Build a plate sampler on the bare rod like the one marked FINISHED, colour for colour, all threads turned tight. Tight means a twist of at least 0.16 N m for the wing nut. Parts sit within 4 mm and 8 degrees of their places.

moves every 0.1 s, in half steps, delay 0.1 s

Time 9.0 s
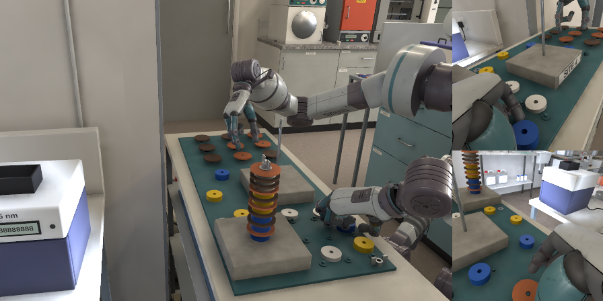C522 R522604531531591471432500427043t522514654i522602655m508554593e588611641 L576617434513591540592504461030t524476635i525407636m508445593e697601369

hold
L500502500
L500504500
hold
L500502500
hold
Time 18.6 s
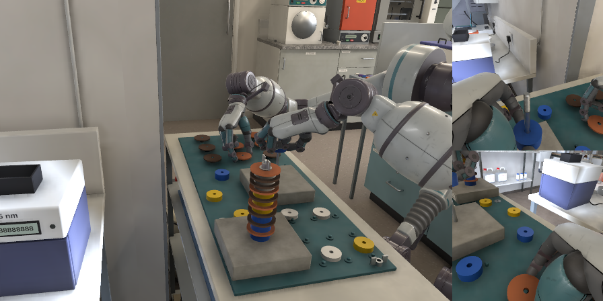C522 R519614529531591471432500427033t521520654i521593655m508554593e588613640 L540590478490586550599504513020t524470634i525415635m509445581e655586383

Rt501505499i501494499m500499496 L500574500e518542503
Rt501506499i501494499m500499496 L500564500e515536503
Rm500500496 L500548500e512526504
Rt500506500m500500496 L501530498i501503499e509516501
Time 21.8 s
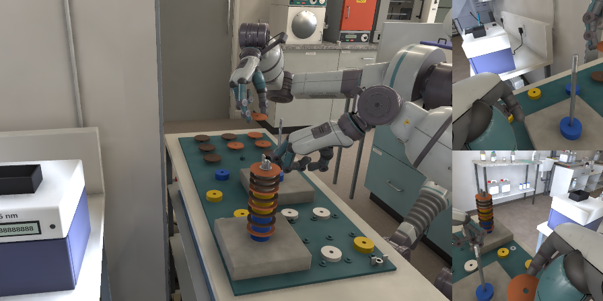C522 R525571502531591471432500427032t521521653i522592654m509555581e561582628 L549591456492593536599503513028t524475633i525408635m508445593e668579373

R519440438500502500500e446528389 L543414467477500494500
R528456439 L546408462473500493500
R530482453t502506499m500501499 L548408463471500492500
R518502474 L548406466473500493500
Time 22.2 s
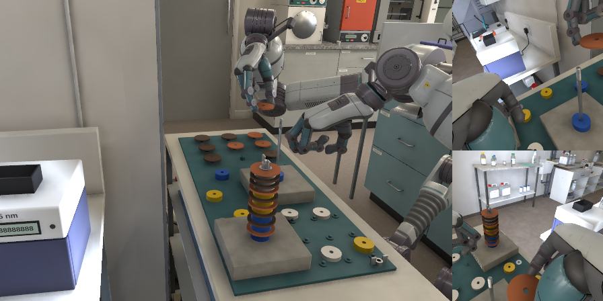C522 R529561490531591471432500427032t521521653i522592654m509555581e551589608 L557576448495597522599502513028t525475633i525408635m508445593e670564370

R502510490 L545410468473502493500
R495512497 L538426470477502494500e511426498
R497510498 L528446478483500496500e510440500
L514472488e504470501
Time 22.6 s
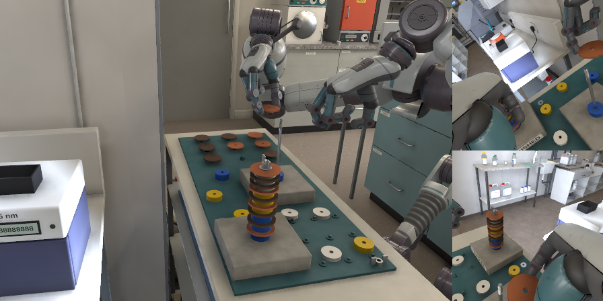C522 R531562487531591471431500427032t522521653i522592654m509556581e550589605 L567558441499600504599501512029t525475633i525408635m508445593e672549369

L503490495497500498500
R498500499
hold
R505500496
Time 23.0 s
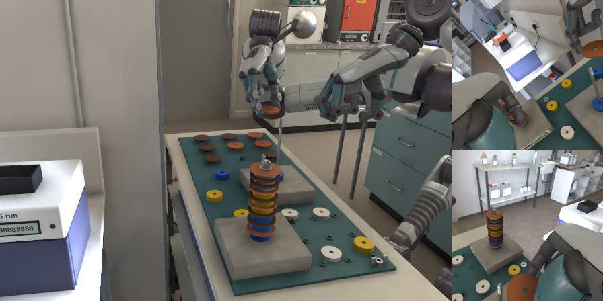C522 R531562486531591471431500427032t522521653i522592654m509556581e550590605 L569555439500600500599500512029t525475633i525408635m508445593e673545369

R518500485
R530502475499500502500
R535502468t500505500
R533502470499500502500
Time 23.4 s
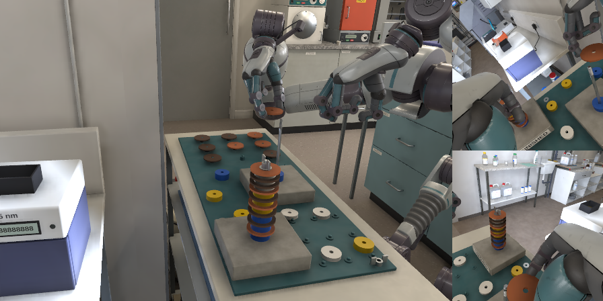C522 R534563484530591471431500427032t522521653i522592654m509556581e549590603 L569555439500600500599500512029t525475633i525408635m508445593e673545369

R522502479
R511502488
R503502495
R501504496
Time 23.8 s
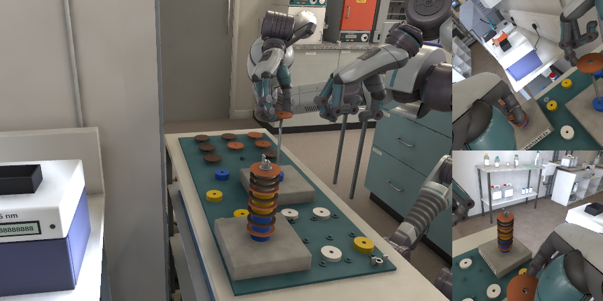C522 R539563479530591471431499427032t522521653i522592654m509556581e548591599 L569555439500600500599500512029t525475633i525408635m508445593e673545369

R500506497
R500506497
hold
hold
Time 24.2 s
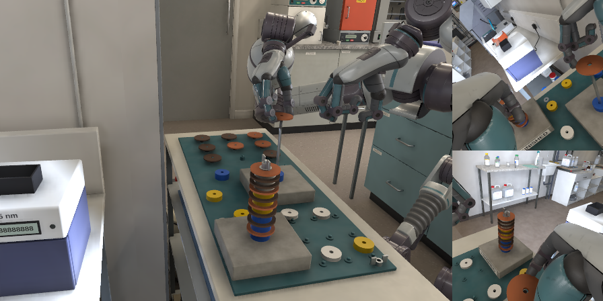C522 R539564478530591471431499427032t522521653i522592654m509556581e548592599 L569555439500600500599500512029t525475633i525408635m508445593e673545369

hold
R500502500
R501504498
R501504498
R500504497
